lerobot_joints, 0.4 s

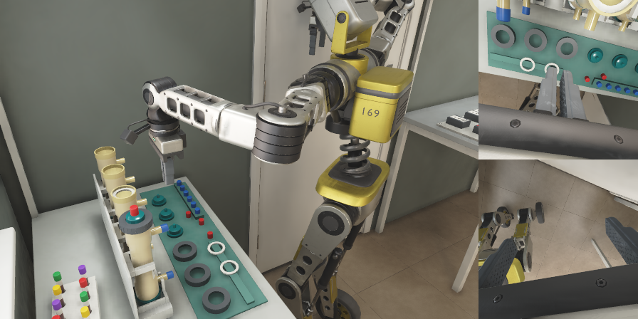R joints 8 120 25 122 -51 100 -147, 275 -318 1225, 3 -7 -100, 13 -99 7, 110. L joints 75 109 -70 113 -84 92 -112, 264 504 1055, 1 1 -100, 89 -45 1, 6. Torso joints 465. Base. Camera -291 1003 1503, 50 -72 -48, -82 -58 1
{"right_j1.pos": 8.2, "right_j2.pos": 119.6, "right_j3.pos": 25.3, "right_j4.pos": 122.3, "right_j5.pos": -50.7, "right_j6.pos": 100.4, "right_j7.pos": -147.5, "right_grip.pos": 100, "left_j1.pos": 75.0, "left_j2.pos": 109.3, "left_j3.pos": -70.4, "left_j4.pos": 113.5, "left_j5.pos": -83.8, "left_j6.pos": 92.5, "left_j7.pos": -111.7, "left_grip.pos": 6, "t1.pos": 465.1, "forward.pos": 0.0, "left.pos": 0.0, "turn_left.pos": 0.0}

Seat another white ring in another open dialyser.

{"right_j1.pos": 8.2, "right_j2.pos": 119.6, "right_j3.pos": 25.3, "right_j4.pos": 122.4, "right_j5.pos": -50.7, "right_j6.pos": 100.4, "right_j7.pos": -147.4, "right_grip.pos": 100, "left_j1.pos": 71.7, "left_j2.pos": 119.6, "left_j3.pos": -85.4, "left_j4.pos": 128.8, "left_j5.pos": -90.2, "left_j6.pos": 75.1, "left_j7.pos": -107.3, "left_grip.pos": 7, "t1.pos": 465.9, "forward.pos": -0.1, "left.pos": 0.0, "turn_left.pos": 0.0}
